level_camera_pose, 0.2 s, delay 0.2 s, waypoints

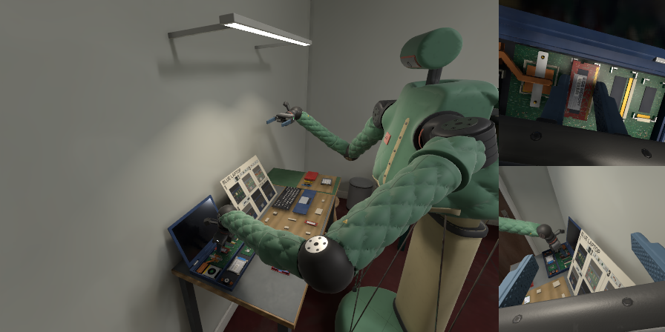R 143 297 1374, -73 14 -67, -68 -2 73, 110. L -172 735 820, -26 95 20, 45 -6 89, 29. Base. Camera 771, -2 38 92, 100 6 0
R536574594427514433432498573110 L457684455474595520545494589029 B500500500

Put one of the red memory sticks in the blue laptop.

L457686455474594520545493589020
